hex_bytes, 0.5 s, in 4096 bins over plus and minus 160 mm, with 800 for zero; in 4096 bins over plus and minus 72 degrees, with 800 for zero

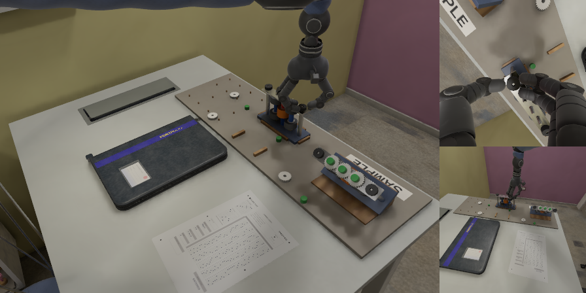R 212 577 834, -2 100 0, -100 -2 3, 23, tips 0 -24 158, 15 20 159, -15 21 159. Base. Camera 705, -4 65 76, 100 7 0

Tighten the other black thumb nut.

8017FC7FE8048036B1D6D80080F80A8007F6800800800800800800800
